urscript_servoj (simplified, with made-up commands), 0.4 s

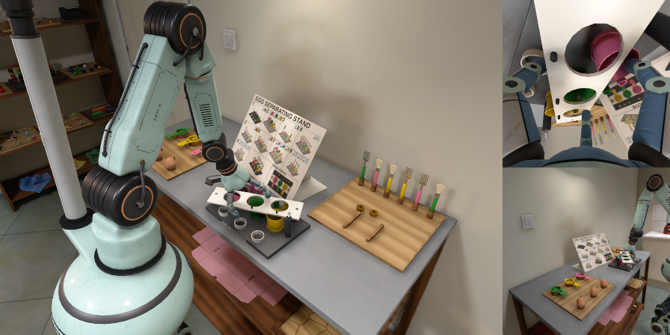R joints -10 26 140 -131 17 131, 388 22 892, 36 -14 -92, 93 17 34, 122, tips 0 -69 146, 60 35 146, -60 35 147. Torso joints 309. Base. Camera -199 -613 1596, 58 60 -55, 71 -70 -2
servoj([-0.1802, 0.4455, 2.4513, -2.2810, 0.2905, 2.2934])
rq_move(36)
set_thumb([0.000, -0.069, 0.146])
set_index([0.060, 0.035, 0.146])
set_middle([-0.060, 0.035, 0.147])
set_torso([0.309])
set_base([0.000, 0.000, 0.0000])

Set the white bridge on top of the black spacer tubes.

servoj([-0.1957, 0.3366, 2.4645, -1.9026, 0.2425, 1.9212])
rq_move(14)
set_thumb([0.000, -0.076, 0.147])
set_index([0.067, 0.039, 0.147])
set_middle([-0.067, 0.039, 0.147])
